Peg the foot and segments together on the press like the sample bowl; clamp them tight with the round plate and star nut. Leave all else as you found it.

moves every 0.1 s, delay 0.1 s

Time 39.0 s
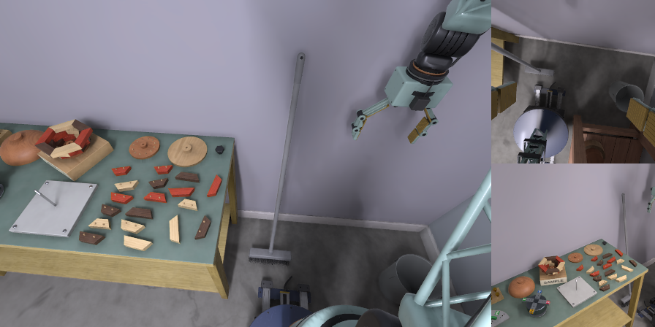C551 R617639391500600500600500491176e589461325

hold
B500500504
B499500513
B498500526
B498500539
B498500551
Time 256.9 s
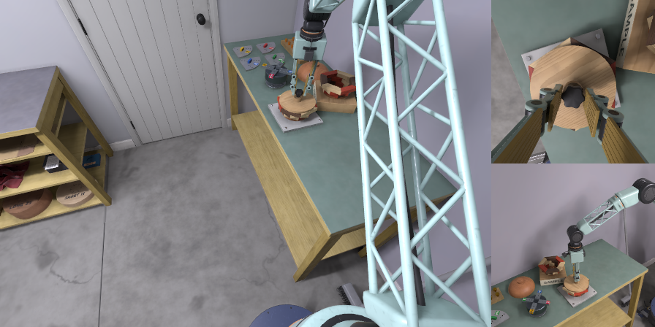C551 R563656488500600500598500480039e559518383

R500500500500539499500
R500500500500539499500
R500500500500540499500
R499500500500539499500
R499500500500539499500
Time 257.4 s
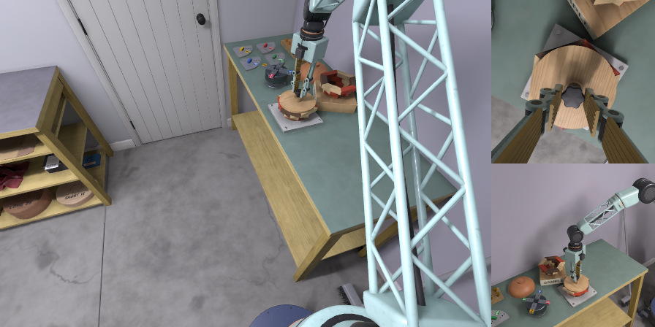C551 R563656488500600500556500417039e559518383

R500500500500539500500
R500500500500539500500
R500500500500540500500
R499500500500540500500
R500500500500540500500
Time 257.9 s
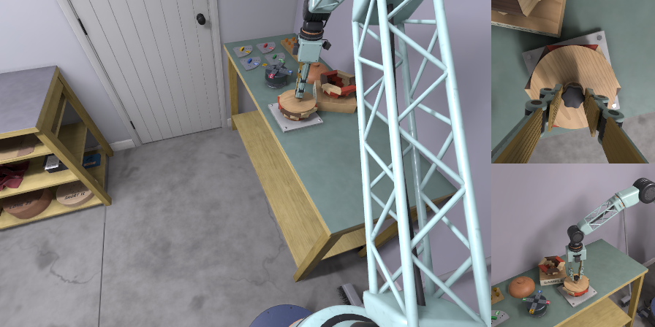C551 R563656488500600500483500401039e559517383

R500500500500539500500
R500500500500539500500
R499500500500540500500
R500500500500539500500
R500500500500538500500
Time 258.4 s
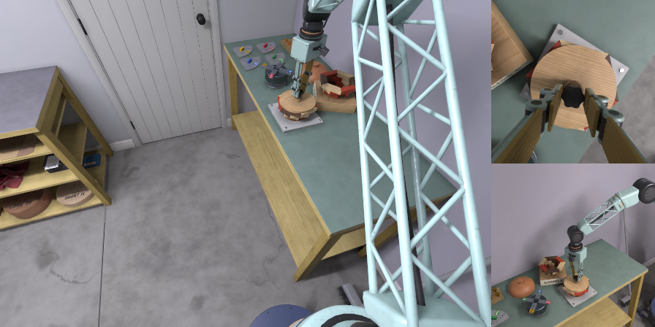C551 R563656488501600500420500440039e559518383

R500500500500531500500
R500500500500520500500
R500500500500510500500
hold
hold
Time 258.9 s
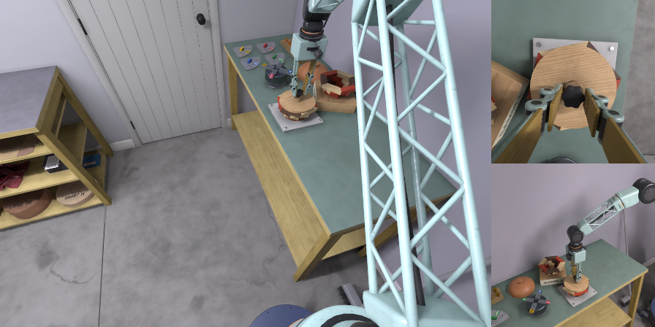C551 R563656488500600500402500478039e559518383

R500500500500500500511
hold
hold
hold
hold
R500500500500495500500
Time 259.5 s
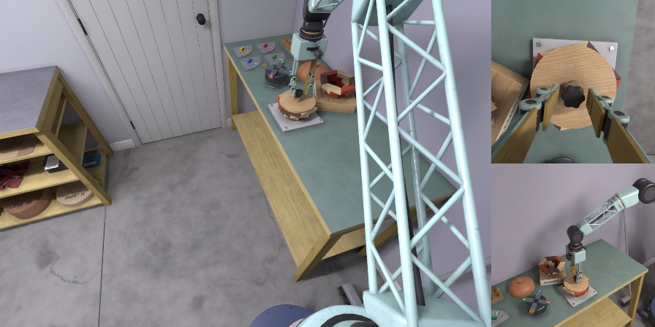C551 R563656488500600500402500478050e559518383

R500500500500488500500
R500500500500478500500
R500500500500467500500
R500500500500462500500
R500500500500461500500
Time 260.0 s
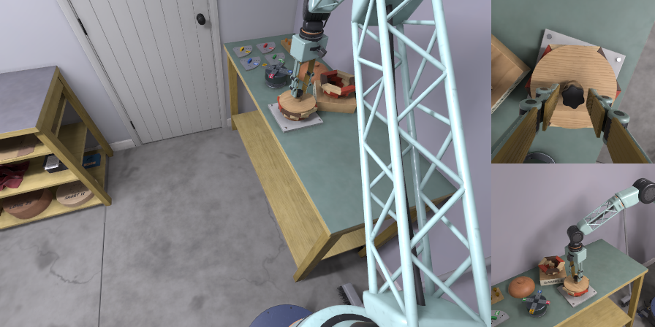C551 R563656488501600500420500440050e559518383

R500500500500461500500
R500500500500461500500
R500500500500461500500
R500500500499460500500
R500500500499460500500
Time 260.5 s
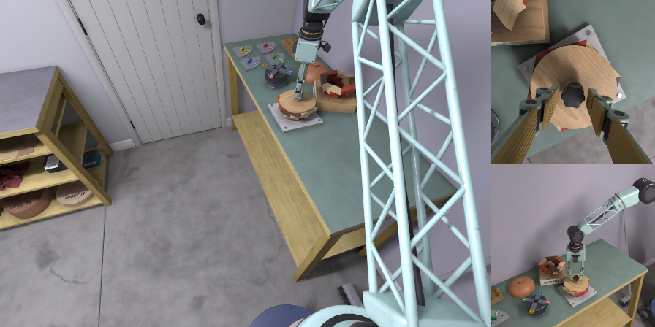C551 R563656488501600500483500401050e559518383

R500500500500461500500
R500499500500461500500
R500499500500461500500
R500501500500461500500
R500500499500461500500
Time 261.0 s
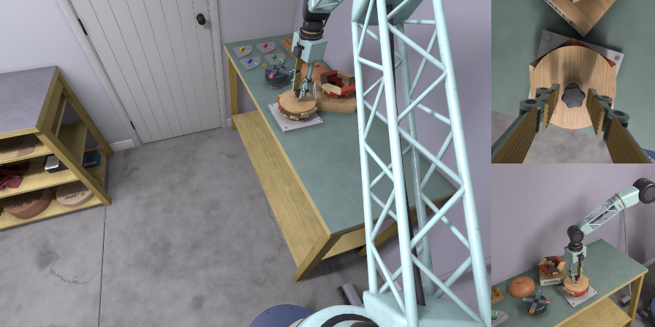C551 R563656488501600500550500413050e559517383

R500500500499461500500
R500500500499461500500
R500501500500460500500
R500500500500460500500
R500499500500461500500
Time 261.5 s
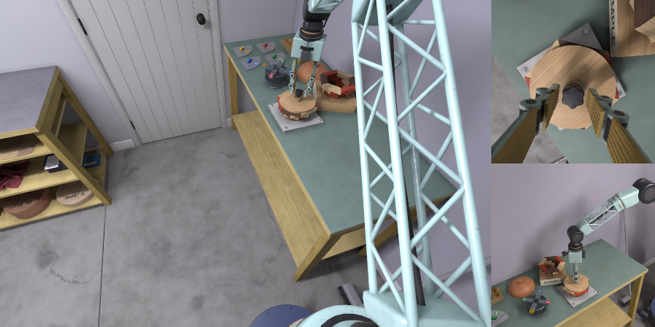C551 R563656488501600500598499480050e559518383

R500500500500461500500
R500500500500461500500
R500500500499461500500
R500500500499461500500
R500500500500461500500
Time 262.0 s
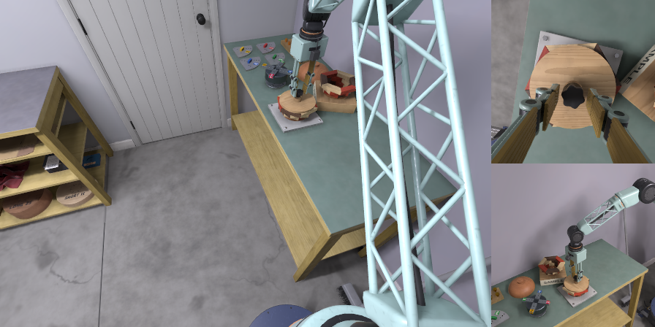C551 R563656488501600499585500553050e559518383

R500500500500461500500
R500500500500460500500
R500500500500460500500
R500500500500461500500
R500500500500461500500
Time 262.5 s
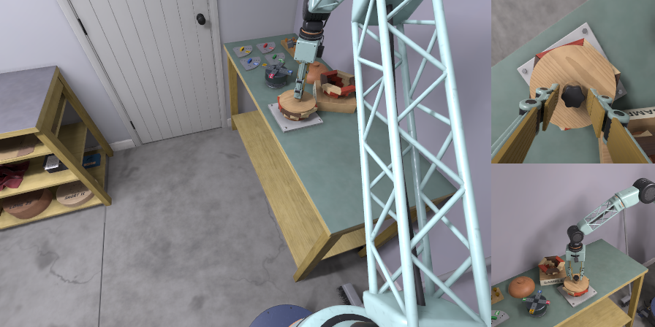C551 R563656488501600500531500595050e559518383

R500500500500461500500
R500500500500461500500
R500500500499461500500
R500500500499461500500
R500500500500461501500
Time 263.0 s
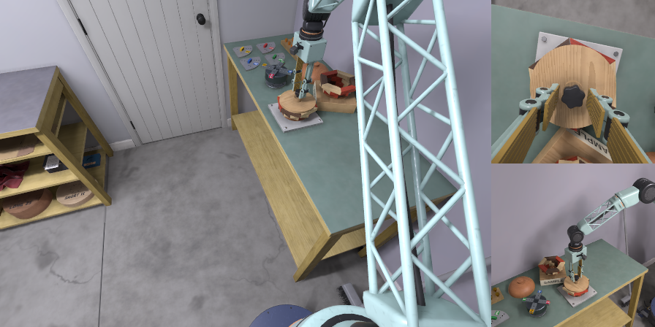C551 R563656488501600500457500590050e559518383

R500500500500461501500
R500500500500462500500
R499501500500468500500
R500500500500478500460
R501499500500489500460
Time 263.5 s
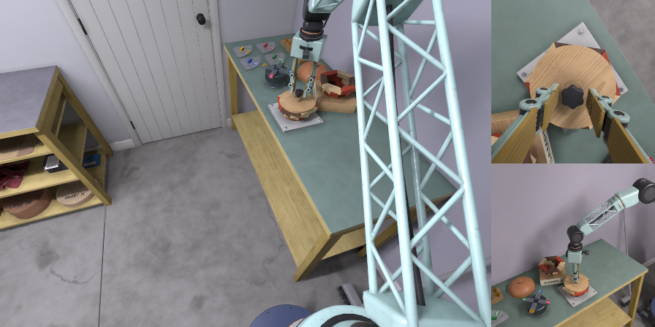C551 R563656488500600500408500539050e559518383

R500500500500496500460
hold
R500500500500500500460
hold
hold
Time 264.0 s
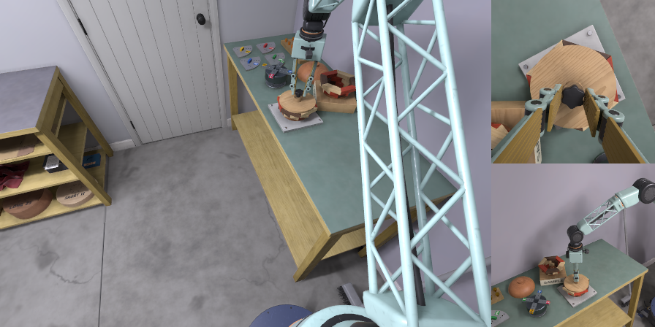C551 R563656488500600500404500529039e559518383

R500500500500504500500
R500500500500510500500
R500500500500521500500
R500500500500532500500
R500500500500537500500
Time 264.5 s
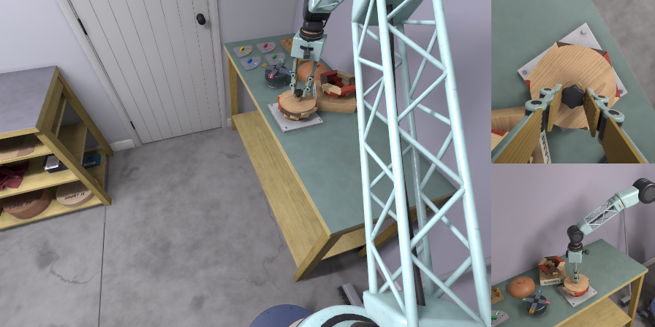C551 R563656488500600500411500545039e559518383

R500500500500538500500
R500500500500539500500
R500500500500540500500
R500500500500540500500
R500500500500539500500
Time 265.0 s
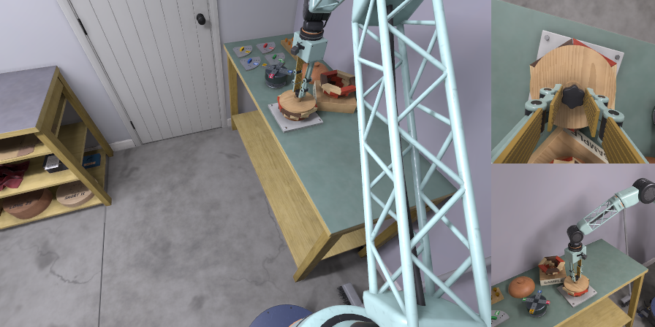C551 R563656488500600500465500594039e559518383

R500500500500539499500
R500500500500539499500
R500500500500539500500
R500500500500540500500
R500500500500540500500
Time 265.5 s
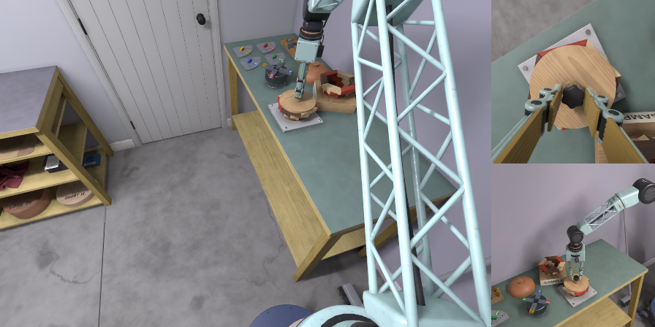C551 R563656488500600500540500592039e559518383

R500500500500539500500
R500500500501539500500
R500500500500539500500
R500500500500540500500
R500500500500539499500
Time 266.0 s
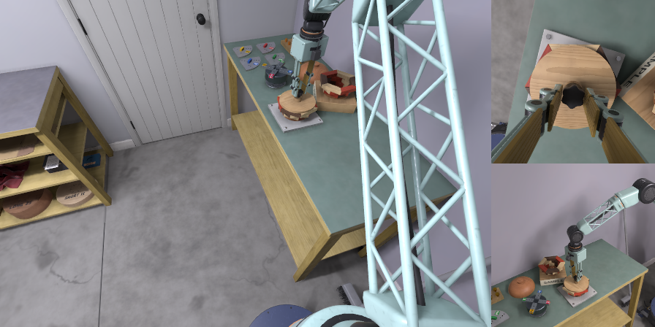C551 R563656488500600500592500538039e559518383

R500500500500539499500
R500500500500539499500
R500500500500540499500
R500500500500540499500
R500500500500539499500
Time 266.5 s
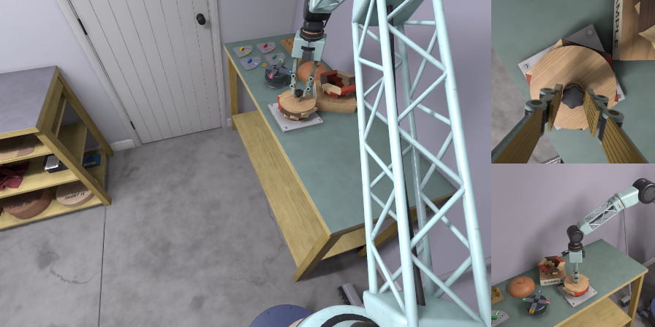C551 R563656488500600500593500463039e559518383

R500500500500539499500
R499500500500539499500
R499500500500539499500
R499500500500539500500
R500500500499539500500
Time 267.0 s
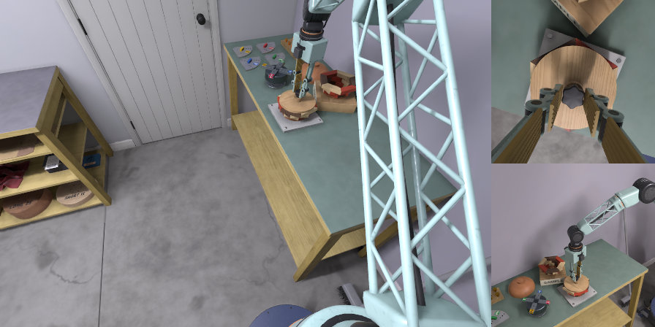C551 R563656488501600500542500409039e559517383

R500500500500539500500
R499500500500540500500
R499500500500540500500
R499500500500539500500
R500500500500539501500
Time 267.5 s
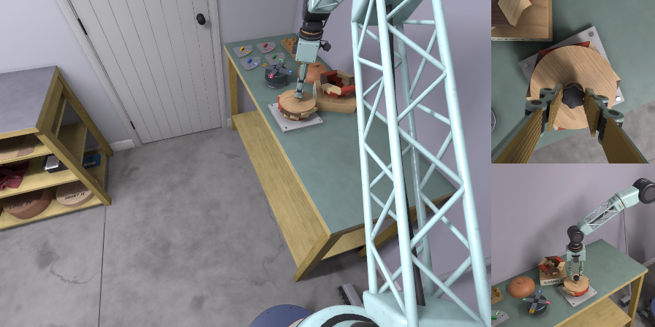C551 R563656488501600500467500406039e559518383

R500500500500539501500
R500500500500539500500
R499500500500539500500
R499500500500534500500
R500500500500524500500
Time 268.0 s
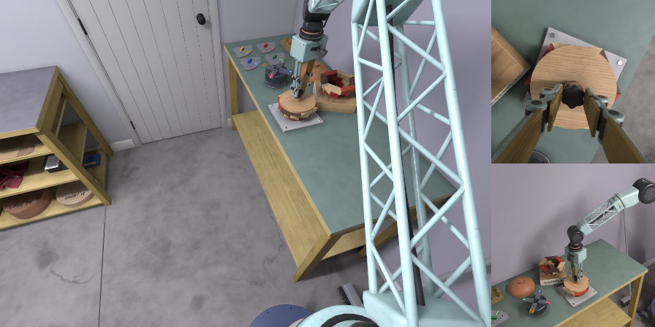C551 R563656488500600499408500460039e559518383

R500500500500514500500
R500500500501506500500
hold
R500500500500500500500
hold
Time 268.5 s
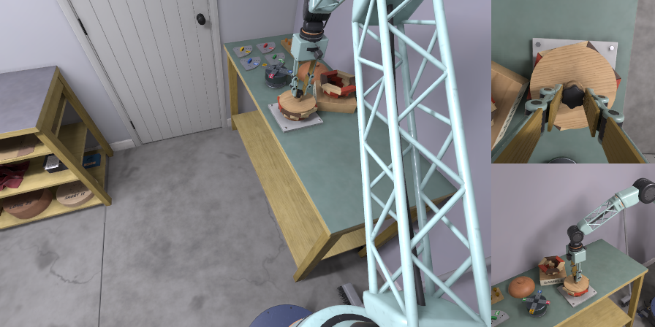C551 R563656488500600500402500478039e559518383

hold
R499500500500500500511
hold
hold
hold
